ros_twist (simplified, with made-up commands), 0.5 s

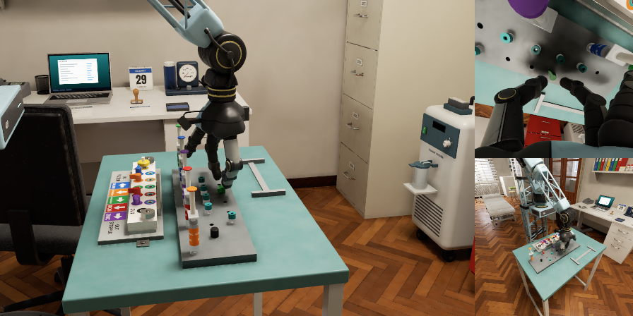R 635 -242 62, -1 6 -100, -22 97 6, 23, tips 0 -24 176, 30 125 157, 0 22 178, -30 125 157. Camera 394 -1228 466, 25 91 -34, 96 -27 -1

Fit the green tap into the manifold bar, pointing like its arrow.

twist: {linear: {x: 0.001, y: -0.001, z: -0.014}, angular: {x: 0.00, y: 0.00, z: 0.01}}
gripper: {position: 0.023}
thumb: {thumb_x: 0.000, thumb_y: 0.000, thumb_z: 0.000}
index: {index_x: 0.000, index_y: 0.000, index_z: 0.000}
middle: {middle_x: 0.000, middle_y: 0.000, middle_z: 0.000}
ring: {ring_x: 0.000, ring_y: 0.000, ring_z: 0.000}
